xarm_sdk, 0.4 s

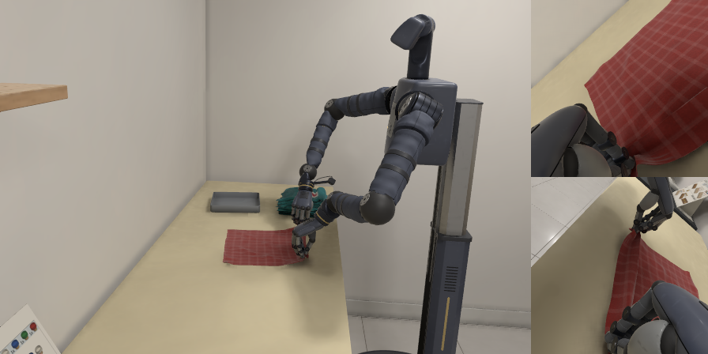R 402 -168 42, 0 3 -100, 11 99 3, 0, tips 14 42 124, 22 47 124, 4 52 126, -13 47 122, -28 49 109. L 400 118 42, 1 0 -100, -100 -1 -1, 0, tips 12 -40 123, 21 -44 123, 3 -50 126, -13 -47 122, -28 -49 110. Base. Camera 357 1784 726, 10 -96 -24, -99 -11 3
right.set_servo_cartesian([402.5, -167.9, 41.8, 178.3, 0.0, 173.6])
right.set_gripper_position(0)
right.move_thumb(13.8, 42.1, 124.4)
right.move_index(21.6, 46.8, 124.5)
right.move_middle(3.5, 52.0, 126.4)
right.move_ring(-12.9, 46.8, 121.9)
right.move_little(-27.9, 49.2, 109.1)
left.set_servo_cartesian([400.0, 117.8, 41.6, -179.5, 0.0, -89.6])
left.set_gripper_position(0)
left.move_thumb(12.5, -40.0, 123.4)
left.move_index(21.1, -43.9, 123.4)
left.move_middle(2.5, -50.3, 126.4)
left.move_ring(-12.7, -47.3, 122.0)
left.move_little(-27.9, -48.7, 109.6)
base.move(0.0, 0.0, 0.0)

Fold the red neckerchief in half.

right.set_servo_cartesian([401.3, -167.4, 39.6, 178.5, -0.1, 173.9])
right.set_gripper_position(4)
right.move_thumb(18.6, 72.5, 109.9)
right.move_index(19.3, 30.9, 117.2)
right.move_middle(4.7, 41.3, 121.2)
right.move_ring(-12.9, 46.7, 121.9)
right.move_little(-27.9, 49.6, 109.0)
left.set_servo_cartesian([397.5, 117.8, 38.8, -179.8, 0.1, -89.3])
left.move_thumb(18.4, -67.1, 110.7)
left.move_index(18.8, -31.7, 117.4)
left.move_middle(4.8, -39.3, 120.4)
left.move_ring(-12.7, -48.0, 121.9)
base.move(-0.2, 0.0, 0.0)
